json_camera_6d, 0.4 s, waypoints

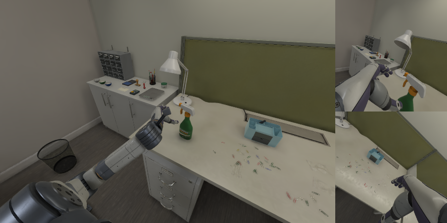R 507 166 202, 0 82 57, 52 -49 70, 96, tips 15 -12 123, 21 106 124, 4 106 125, -13 107 122, -28 104 102. L 17 19 637, 66 8 75, 52 68 -52, 78, tips 15 -1 125, 24 -93 125, 6 -94 125, -10 -40 67, -21 -39 60. Base. Head 31 35. Camera 1338, 0 -82 -57
{"right": {"position": [0.507, 0.166, 0.202], "rotation": [-0.854, -0.298, 0.427, 0.520, -0.488, 0.701], "gripper": 0.096, "thumb": [0.015, -0.012, 0.123], "index": [0.021, 0.106, 0.124], "middle": [0.004, 0.106, 0.125], "ring": [-0.013, 0.107, 0.122], "little": [-0.028, 0.104, 0.102]}, "left": {"position": [0.017, 0.019, 0.637], "rotation": [0.547, -0.734, -0.403, 0.521, 0.675, -0.522], "gripper": 0.078, "thumb": [0.015, -0.001, 0.125], "index": [0.024, -0.093, 0.125], "middle": [0.006, -0.094, 0.125], "ring": [-0.010, -0.040, 0.067], "little": [-0.021, -0.039, 0.060]}, "base": [0.000, 0.000, 0.000], "head": [0.548, 0.607]}

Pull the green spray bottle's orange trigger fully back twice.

{"right": {"position": [0.507, 0.167, 0.202], "rotation": [-0.854, -0.297, 0.428, 0.521, -0.487, 0.701], "gripper": 0.096, "thumb": [0.015, -0.012, 0.123], "index": [0.021, 0.106, 0.124], "middle": [0.004, 0.106, 0.125], "ring": [-0.013, 0.107, 0.122], "little": [-0.028, 0.104, 0.102]}, "left": {"position": [0.049, 0.031, 0.667], "rotation": [0.325, -0.837, -0.441, 0.712, 0.523, -0.468], "gripper": 0.078, "thumb": [0.015, -0.001, 0.124], "index": [0.024, -0.093, 0.125], "middle": [0.006, -0.094, 0.125], "ring": [-0.010, -0.040, 0.067], "little": [-0.021, -0.039, 0.060]}, "base": [0.000, 0.000, 0.000], "head": [0.548, 0.607]}
